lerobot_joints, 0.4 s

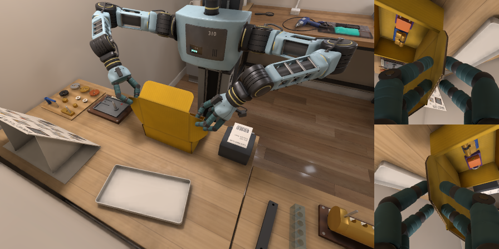R joints 119 64 -116 112 -61 49 68, 501 -152 193, 27 58 -76, -87 49 7, 10, tips 19 -15 132, 19 11 131, -19 14 131, -19 -12 131. L joints 109 65 -104 110 -64 53 68, 502 150 194, 26 -59 -76, 88 47 -7, 10, tips 19 15 132, 19 -12 131, -19 -14 132, -19 12 131. Torso joints 682. Base. Camera 892 295 647, -59 -31 -74, -43 90 -3
{"right_j1.pos": 119.3, "right_j2.pos": 64.3, "right_j3.pos": -116.4, "right_j4.pos": 111.7, "right_j5.pos": -60.9, "right_j6.pos": 48.8, "right_j7.pos": 68.0, "right_grip.pos": 9, "right_thumb_x.pos": 18.7, "right_thumb_y.pos": -14.7, "right_thumb_z.pos": 132.0, "right_index_x.pos": 18.6, "right_index_y.pos": 11.5, "right_index_z.pos": 130.7, "right_middle_x.pos": -18.6, "right_middle_y.pos": 13.8, "right_middle_z.pos": 131.5, "right_ring_x.pos": -18.6, "right_ring_y.pos": -11.5, "right_ring_z.pos": 130.8, "left_j1.pos": 108.9, "left_j2.pos": 64.9, "left_j3.pos": -104.3, "left_j4.pos": 110.3, "left_j5.pos": -63.9, "left_j6.pos": 53.1, "left_j7.pos": 68.2, "left_grip.pos": 9, "left_thumb_x.pos": 18.5, "left_thumb_y.pos": 14.6, "left_thumb_z.pos": 132.2, "left_index_x.pos": 18.6, "left_index_y.pos": -11.8, "left_index_z.pos": 131.3, "left_middle_x.pos": -18.6, "left_middle_y.pos": -13.6, "left_middle_z.pos": 131.6, "left_ring_x.pos": -18.6, "left_ring_y.pos": 11.7, "left_ring_z.pos": 130.9, "t1.pos": 681.9, "forward.pos": 0.0, "left.pos": 0.0, "turn_left.pos": 0.0}

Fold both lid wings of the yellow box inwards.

{"right_j1.pos": 127.7, "right_j2.pos": 65.6, "right_j3.pos": -123.3, "right_j4.pos": 125.0, "right_j5.pos": -84.2, "right_j6.pos": 43.3, "right_j7.pos": 107.7, "right_grip.pos": 5, "right_thumb_x.pos": 18.7, "right_thumb_y.pos": -10.1, "right_thumb_z.pos": 130.1, "right_index_x.pos": 18.6, "right_index_y.pos": 12.3, "right_index_z.pos": 130.7, "right_middle_x.pos": -18.6, "right_middle_y.pos": 11.8, "right_middle_z.pos": 130.8, "right_ring_x.pos": -18.6, "right_ring_y.pos": -11.9, "right_ring_z.pos": 130.7, "left_j1.pos": 114.8, "left_j2.pos": 67.5, "left_j3.pos": -108.9, "left_j4.pos": 123.9, "left_j5.pos": -86.2, "left_j6.pos": 48.2, "left_j7.pos": 106.6, "left_grip.pos": 0, "left_thumb_x.pos": 18.5, "left_thumb_y.pos": 11.2, "left_thumb_z.pos": 130.3, "left_index_x.pos": 18.6, "left_index_y.pos": -11.3, "left_index_z.pos": 131.2, "left_middle_x.pos": -18.6, "left_middle_y.pos": -10.7, "left_middle_z.pos": 130.8, "left_ring_x.pos": -18.6, "left_ring_y.pos": 11.9, "left_ring_z.pos": 131.0, "t1.pos": 682.5, "forward.pos": 0.1, "left.pos": 0.0, "turn_left.pos": 0.0}
